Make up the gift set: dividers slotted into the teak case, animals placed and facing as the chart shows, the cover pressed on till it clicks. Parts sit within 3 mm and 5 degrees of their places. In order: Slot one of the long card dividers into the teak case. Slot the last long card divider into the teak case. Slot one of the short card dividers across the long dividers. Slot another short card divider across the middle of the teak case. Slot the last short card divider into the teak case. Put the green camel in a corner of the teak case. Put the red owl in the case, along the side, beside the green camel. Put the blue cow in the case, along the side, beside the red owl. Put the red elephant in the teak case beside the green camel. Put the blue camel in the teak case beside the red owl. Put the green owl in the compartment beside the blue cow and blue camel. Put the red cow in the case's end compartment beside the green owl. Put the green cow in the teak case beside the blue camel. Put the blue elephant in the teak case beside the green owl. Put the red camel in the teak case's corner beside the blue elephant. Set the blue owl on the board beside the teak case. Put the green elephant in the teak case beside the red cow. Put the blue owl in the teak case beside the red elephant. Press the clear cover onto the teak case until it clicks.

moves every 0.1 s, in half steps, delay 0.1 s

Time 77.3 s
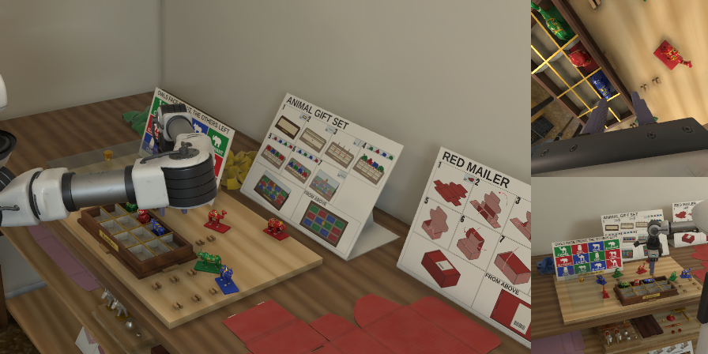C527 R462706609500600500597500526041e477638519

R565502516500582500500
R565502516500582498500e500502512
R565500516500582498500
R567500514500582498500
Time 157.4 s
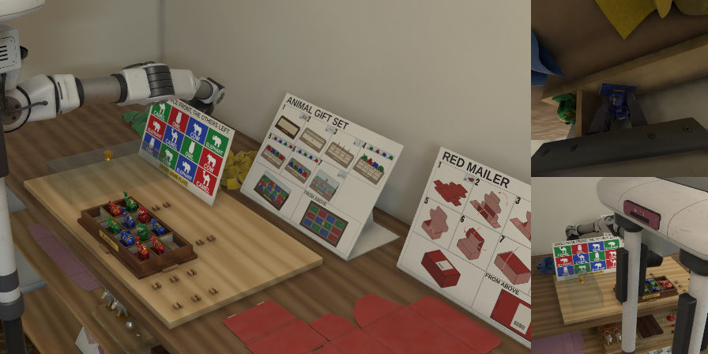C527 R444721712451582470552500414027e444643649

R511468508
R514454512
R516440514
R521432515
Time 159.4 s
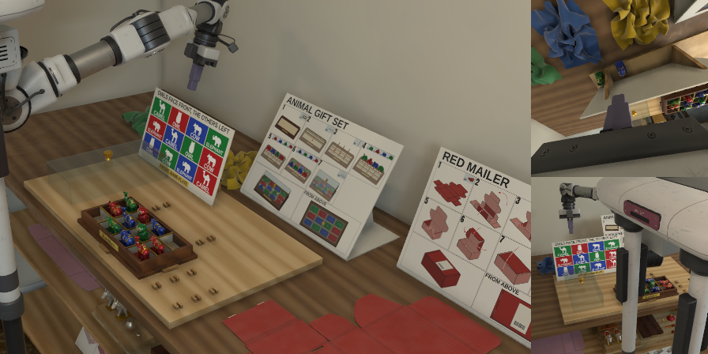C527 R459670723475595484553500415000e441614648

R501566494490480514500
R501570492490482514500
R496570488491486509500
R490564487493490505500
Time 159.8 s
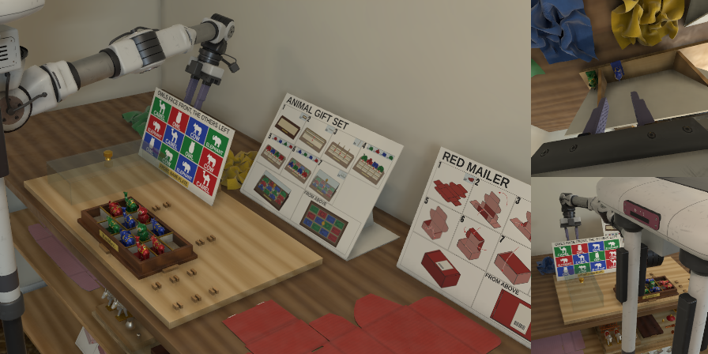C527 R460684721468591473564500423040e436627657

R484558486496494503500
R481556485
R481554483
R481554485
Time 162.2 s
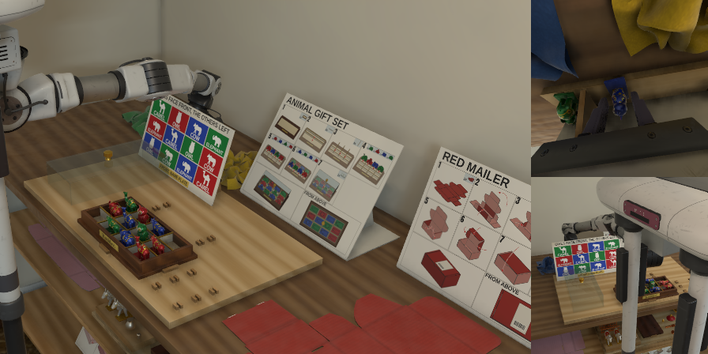C527 R450720713465587467569500427040e442642651

R500502500
hold
hold
R500500500500500500460
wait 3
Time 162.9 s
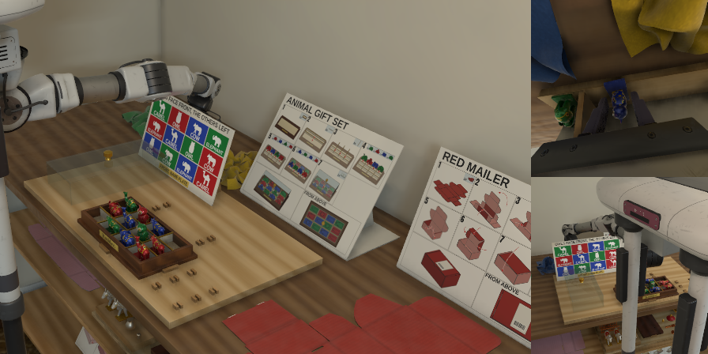C527 R450721713465587467569500427040e442642651

hold
hold
hold
hold
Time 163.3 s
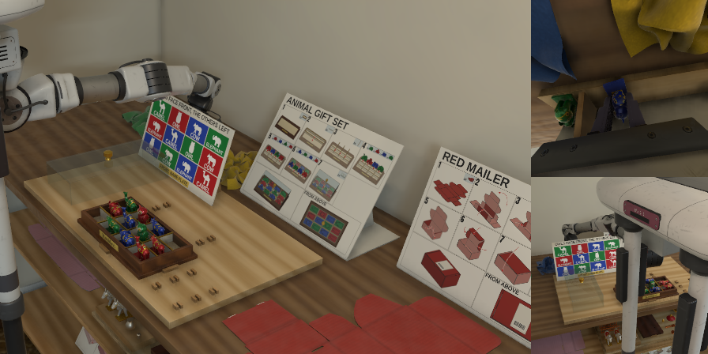C527 R450721713465587467569500427023e442642651

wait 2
R502494502
R505482505
R509464509
R516448512
R521436515
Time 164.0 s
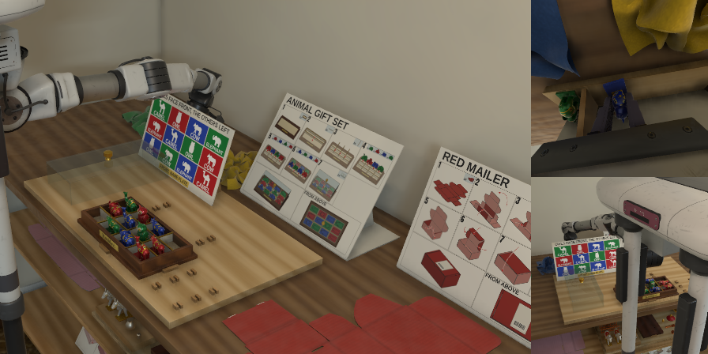C527 R451717714465587467569500427023e442641652

R521428517
R521424517
R523422519500500498500
R523416521503500495500
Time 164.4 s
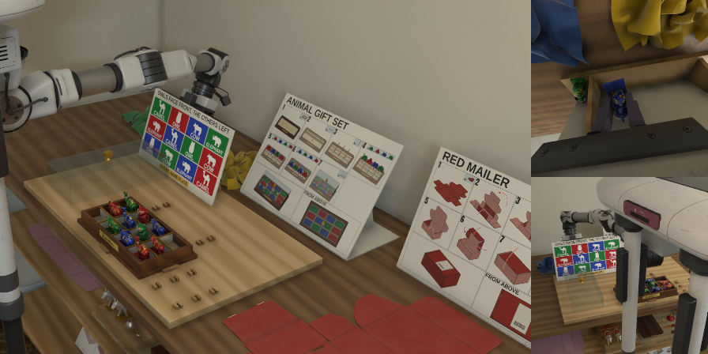C527 R455704717465588467569500427023e438636656

R525412520509500491500
R525410518514500486500
R525414518517500481500
R523422517517500481500
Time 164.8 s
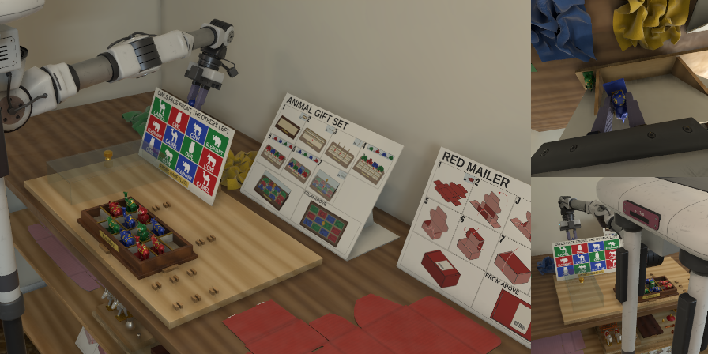C527 R460683722471592473569500427023e436628658

R516434514516500483500e510434470
R503450504514500486500
R484464490511500490500
R461480468
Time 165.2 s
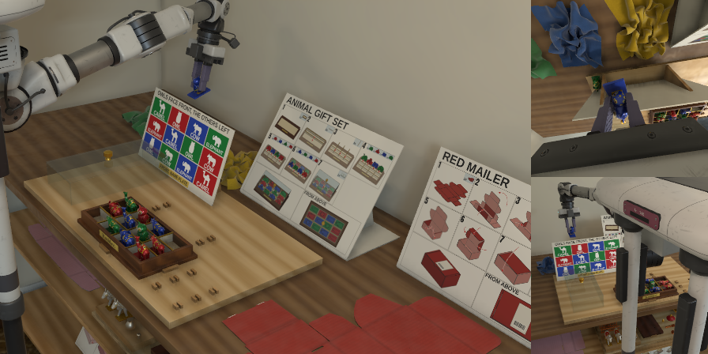C527 R463669725483597484569500427023e439613650

R438494449e540462419
R419500436e551488409
R414500430500496502500e547502414
R422510425499484504500e539514427
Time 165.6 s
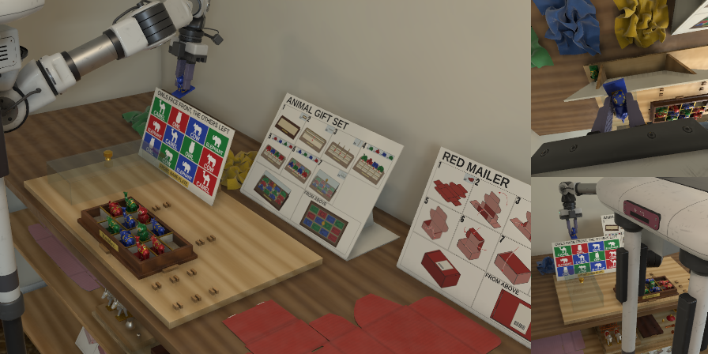C527 R451667715486598486569500427023e447604633

R438524423495470505500e534528442
R459542419489452508500
R479556418485434508500
R495566416483422509500
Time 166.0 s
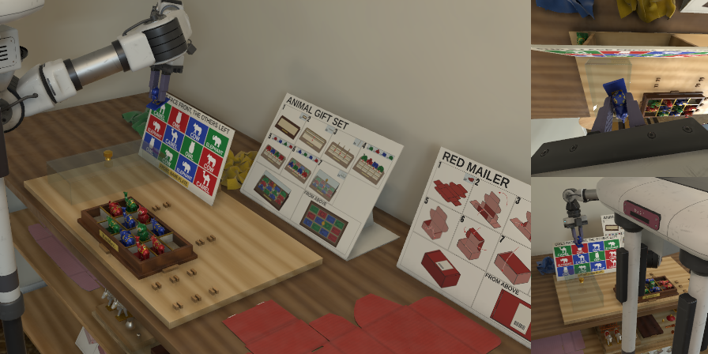C527 R438672698487597480583499444023e454608619

R504570418483418507500e511518480
R508570418482416503500e507510483
R508570422484416498500e507510483
R507572426483420496500
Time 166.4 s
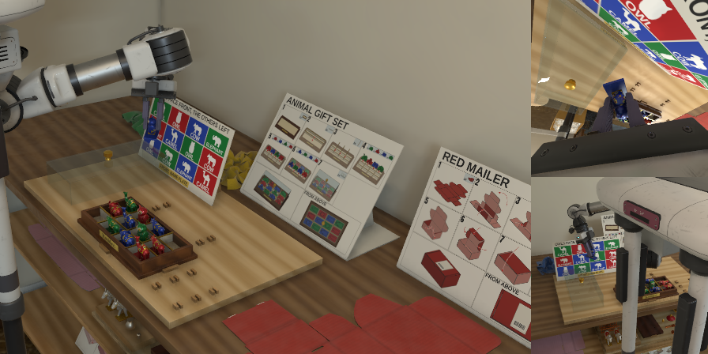C527 R438687680501593463600500502023e457613615

R508574434485428496500
R507572450489444496500
R503568465493462497500
R501562482498478498500
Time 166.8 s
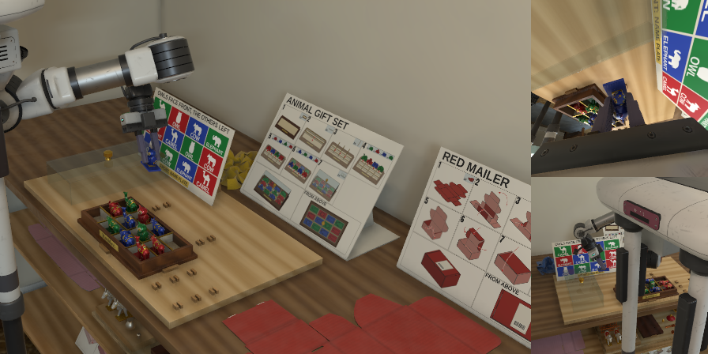C527 R440703666525588460585500552023e459616612

R501554494
R498546500
R498538500
R500526500
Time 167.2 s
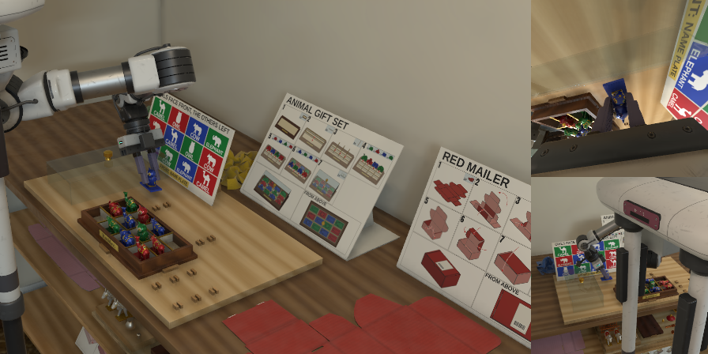C527 R440715663529588462580500560023e460622614

R500516500
hold
R500502500
hold
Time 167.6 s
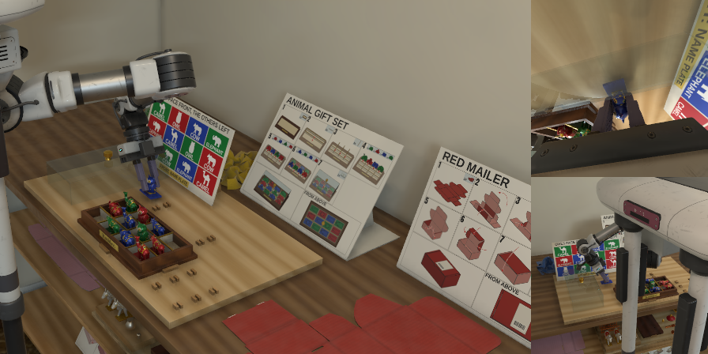C527 R440720663529588462580500560023e460625615

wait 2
R500500500
R500504500
R500508500
R500508500
R500508500
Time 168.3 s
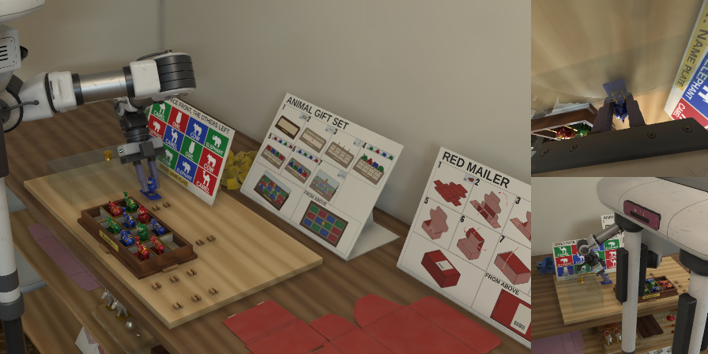C527 R440720663529588462580500560023e460625615

R500508500
R500500500
hold
hold
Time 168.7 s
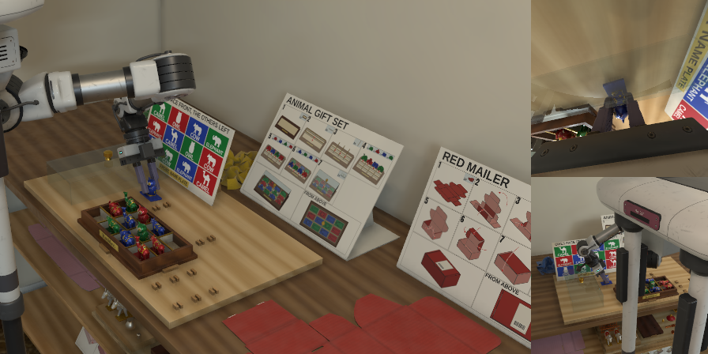C527 R440721663530588462580499560023e460626615

hold
hold
hold
R500500500500500500517
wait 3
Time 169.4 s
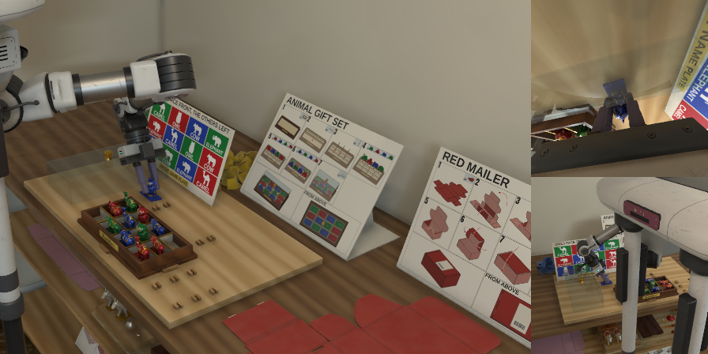C527 R440721663529588462580499560028e460626615

hold
hold
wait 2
R498492502
R495484507
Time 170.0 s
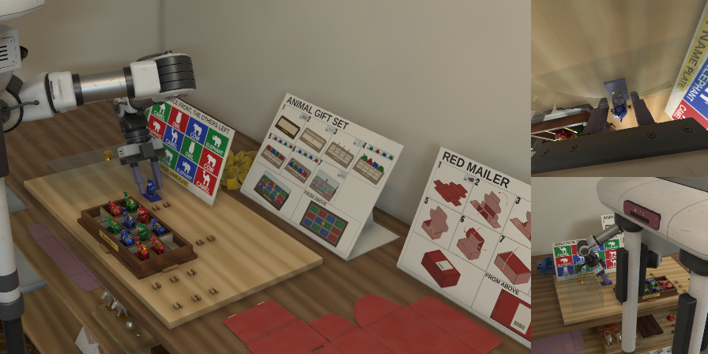C527 R440721663529588462580499560040e460626615

R490470514
R487456518500502500500
R487444520500508500500
R489434520502516502495
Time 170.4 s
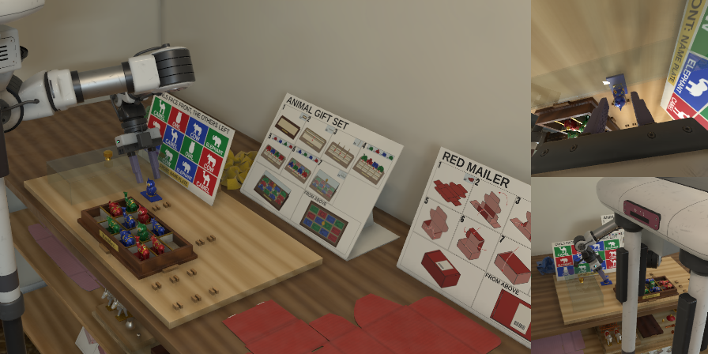C527 R438713666529588462580499559040e459622616

R493422519505526503500
R498410516507536503500
R499402518509540503500
R497398521510542502500
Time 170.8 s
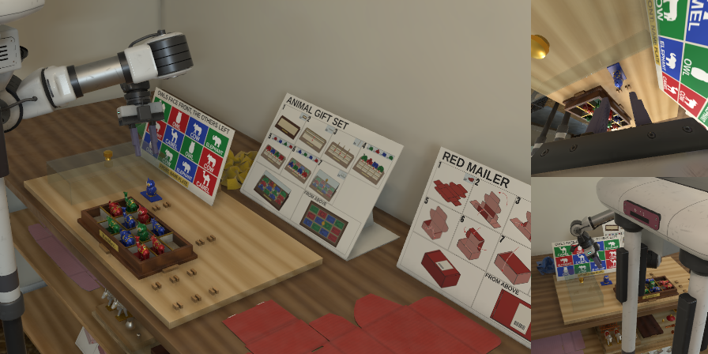C527 R436695671519590461591499541035e458614614

R498398527510546502500
R502400538510550502500
R505412560512554500500
R508428582514556498500
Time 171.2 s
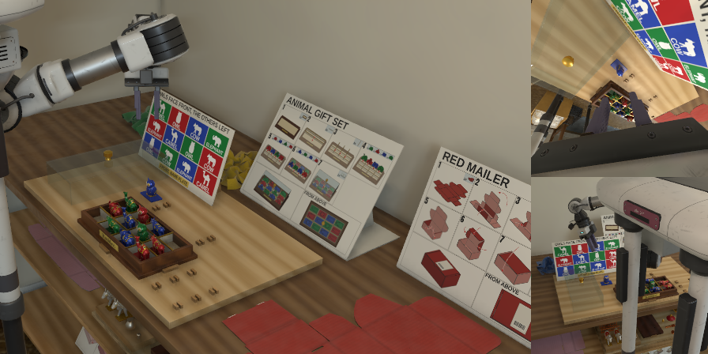C527 R436673678504594465600498506035e455605611

R512454605514556498500
R517476623514556496500
R518494629511552494500
R520502628511550492500
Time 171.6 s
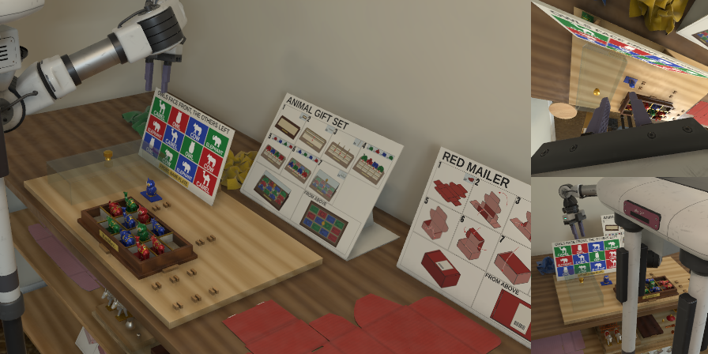C527 R439664701493597475593498464035e451603623

R520506628511548492500
R521508626511546490500
R519516612509542491500
R517526595507536491500
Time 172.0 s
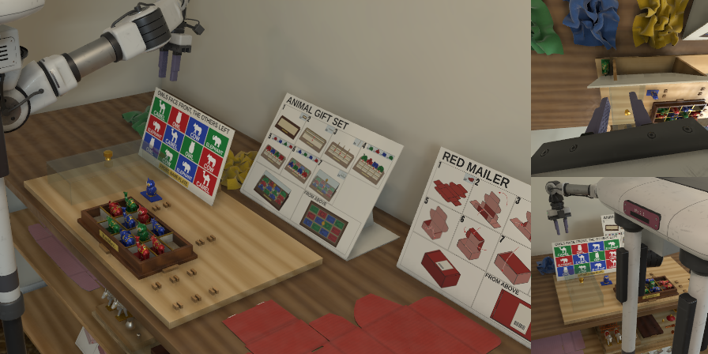C527 R443664729490598485575497434035e442609644

R514544567505524493500
R510562541503514495500
R509580521500506498500
R505588509
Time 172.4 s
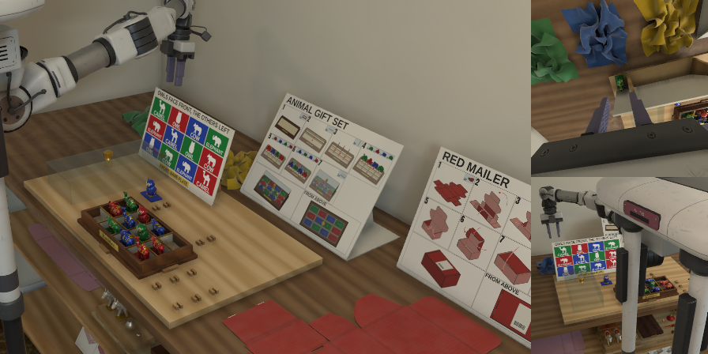C527 R445675741491599489562497422035e433618658

R505588503500500502500
R504582501498500502500
R500572498496500503500
R491564495497498505500
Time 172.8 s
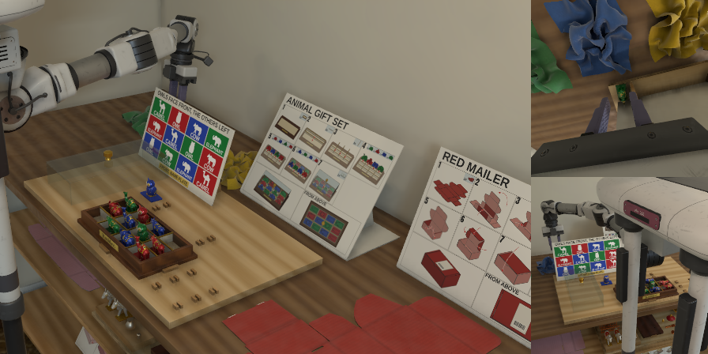C527 R446693742489599487562496422035e432628661

R486556490495500509500
R482550487491500509500
R481544485491500509500
R482538487493500509500
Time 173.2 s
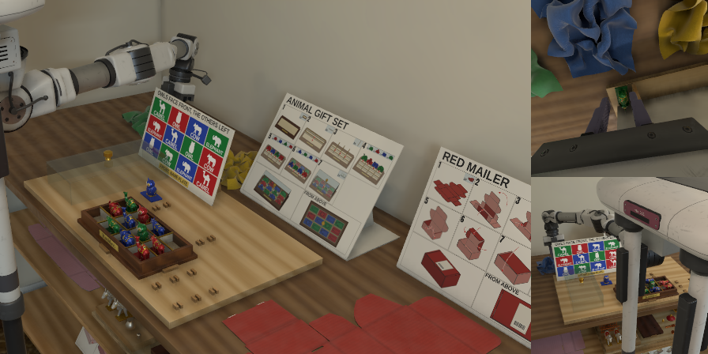C527 R443705740484597482563496422035e431636663

R488526490495500507500
R493516493497500505500
hold
R498502500
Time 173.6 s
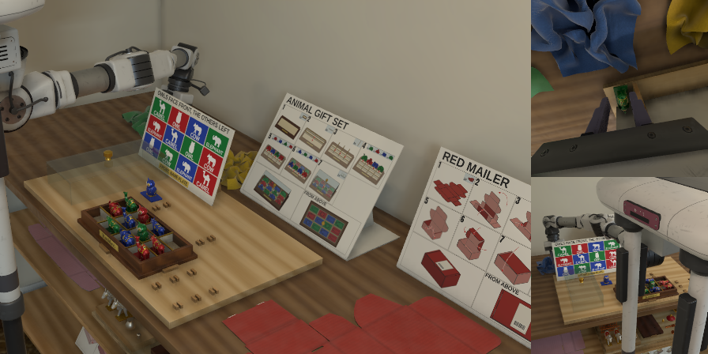C527 R441710738479596479563497422035e430640663

hold
hold
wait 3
R497504496
R493508495496498501500
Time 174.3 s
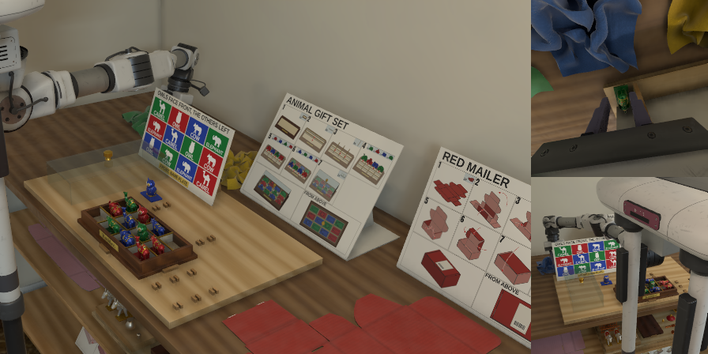C527 R441710738479596479563497422035e430640663

R491516491494498501500
R484524488492498503500
R483526484493500505500
R484524486493500505500
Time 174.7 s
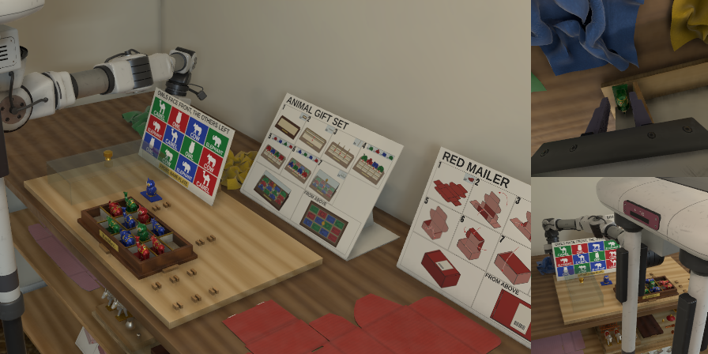C527 R438714736478594475564494423035e429642664

R486524486493500507500
R484522488493500507500
R489516492497500505500
R493510495498498502500
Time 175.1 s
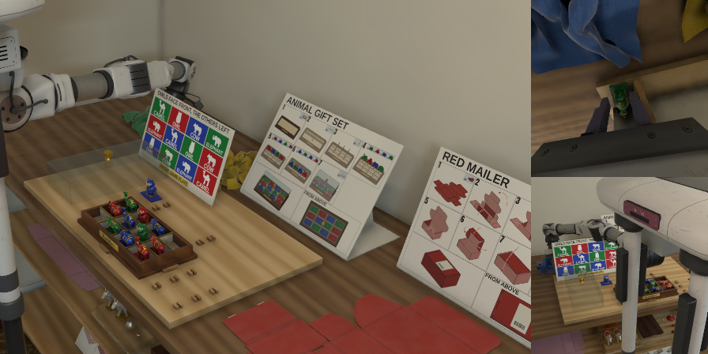C527 R435718733474592471564494423035e428646665

R498504498
hold
hold
hold
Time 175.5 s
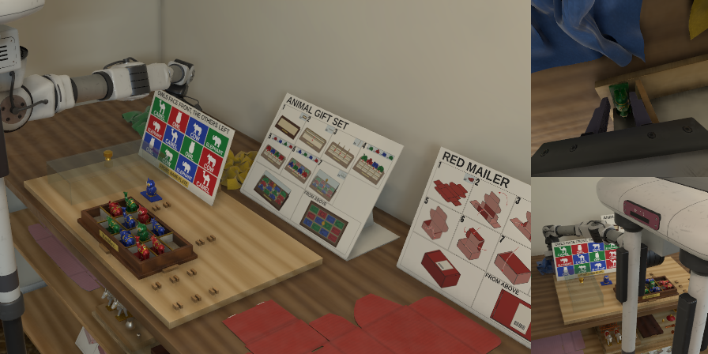C527 R434720732473591469565494424035e428647665

R500500500500500500465
hold
hold
hold
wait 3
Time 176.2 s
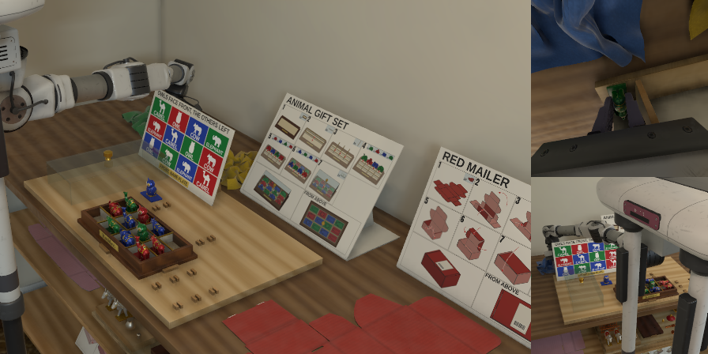C527 R434720732473591469565494424021e428647665

hold
R502496502
R507490505502500498500
R514480512505500495500
R521472515507502491500
R525464518508502489500
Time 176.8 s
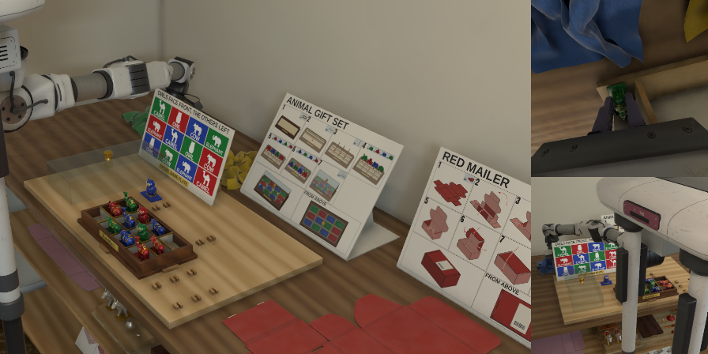C527 R435719733474592470565494424021e428646665

R528456522510500486500
R530448526512500486500
R532444525514500484500
R530440524512500484500
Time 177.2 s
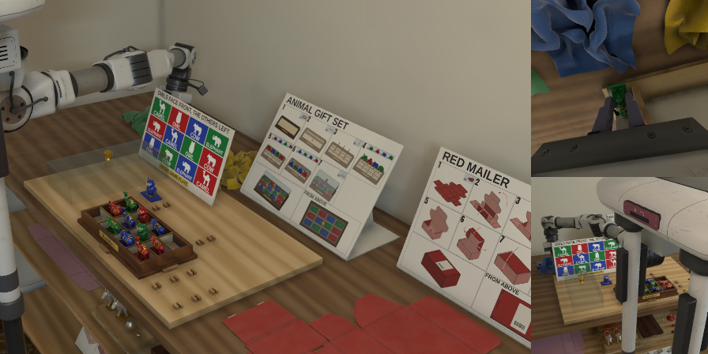C527 R441709738484596478563493423021e429639664

R527436520510500486500
R519428515509500491500
R511420508505500495500
R507412507504500497500
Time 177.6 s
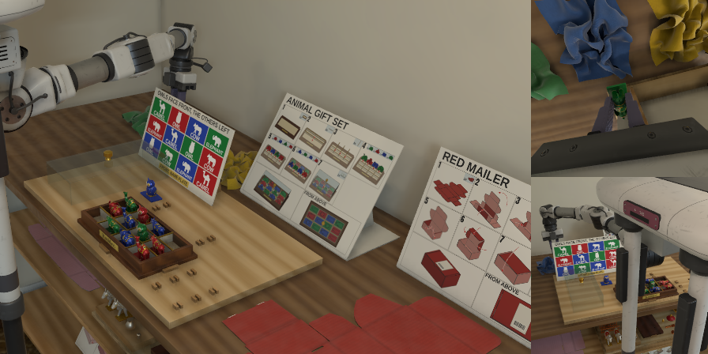C527 R447695743494599486563493422021e431630663

R507408505502500498500
R507408505501500496500
R505412503
R499426492
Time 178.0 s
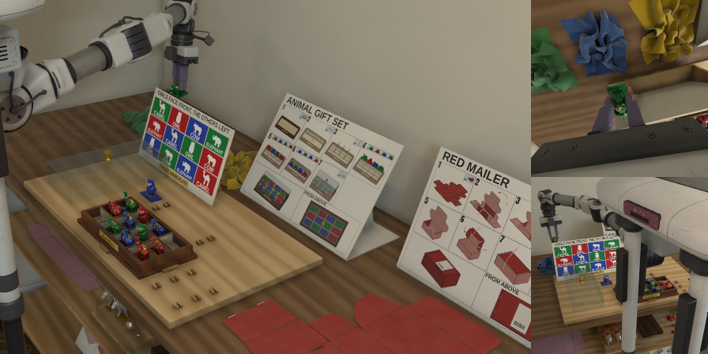C527 R449675744496599488563493422021e428621663

R490442477500500500500
R481464454
R469480430500500502500
R460490409499500504500e566446401
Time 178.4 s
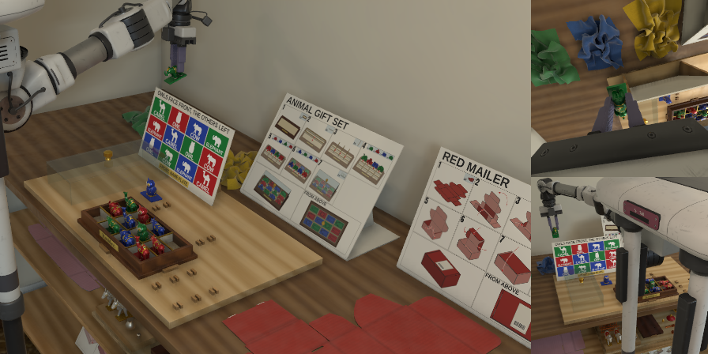C527 R447662739497599489563493422021e432612657

R454494398497500507500e556452400
R453498402495500507500e551482411
R458498413e541494427
R470500438e530506447
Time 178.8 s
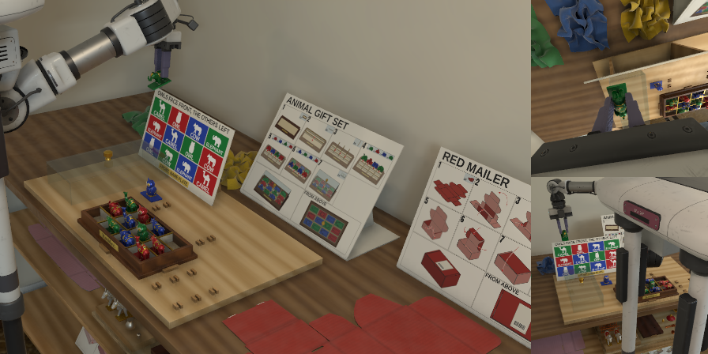C527 R437661719495599487563493423021e445603635

R480498461498500502500e522518470
R489500481e514518486
hold
hold
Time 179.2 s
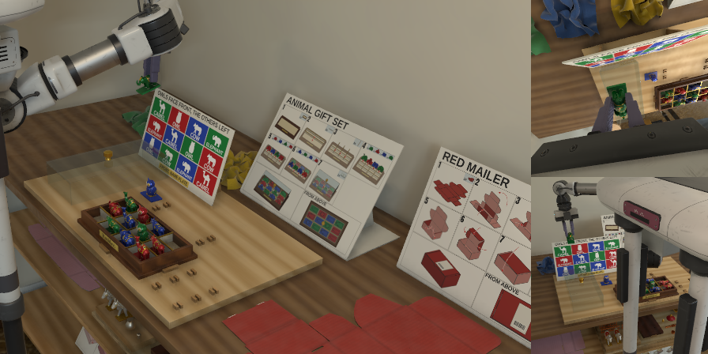C527 R433660709494599486563493423021e450605627

hold
B498498500
B492492500
B483484500
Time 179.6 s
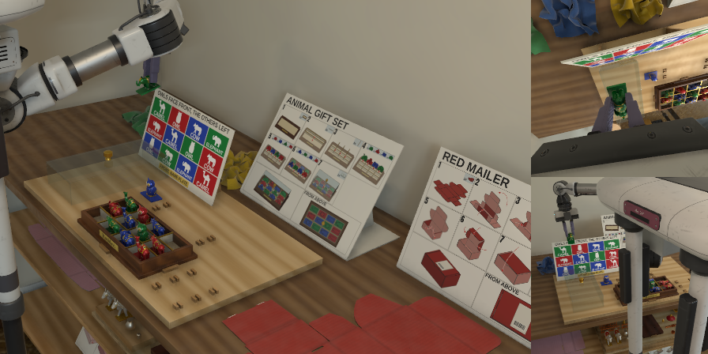C527 R433661708494599486563493423021e450605627

R501496496 B474475500
B468468500
B465465500
B464465500
